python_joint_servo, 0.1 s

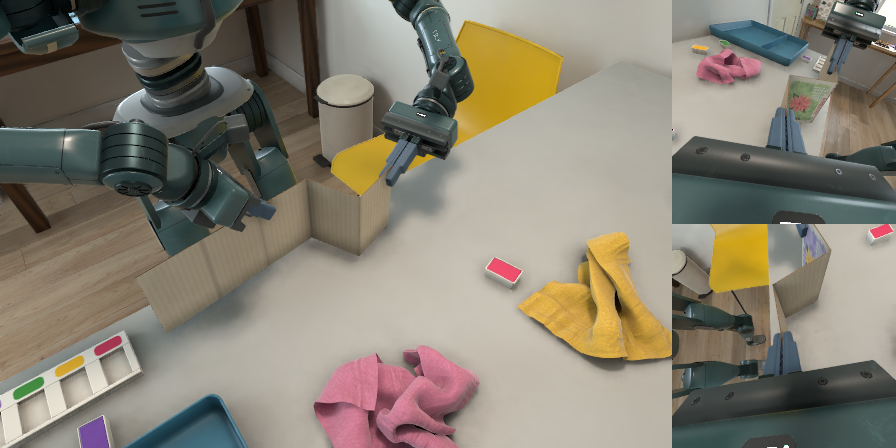R joints 84 57 -100 114 -72 46 -45, 402 -105 124, -1 64 -77, 100 1 0, 1. L joints 39 50 -57 99 -57 39 -72, 469 83 115, 19 -92 -34, -98 -21 1, 1. Torso joints 444. Base. Camera 824 -323 554, -54 45 -71, 67 74 -4
right.servo_j([1.465, 0.988, -1.752, 1.991, -1.250, 0.799, -0.792])
right.gripper.move(0.001)
left.servo_j([0.685, 0.878, -1.001, 1.728, -0.994, 0.685, -1.256])
left.gripper.move(0.001)
torso.move(0.444)
base.move(0.000, 0.000, 0.000)

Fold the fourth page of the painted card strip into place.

right.servo_j([1.452, 0.963, -1.728, 1.939, -1.190, 0.854, -0.899])
right.gripper.move(0.000)
left.servo_j([0.742, 0.777, -1.064, 1.701, -1.075, 0.652, -1.181])
left.gripper.move(0.000)
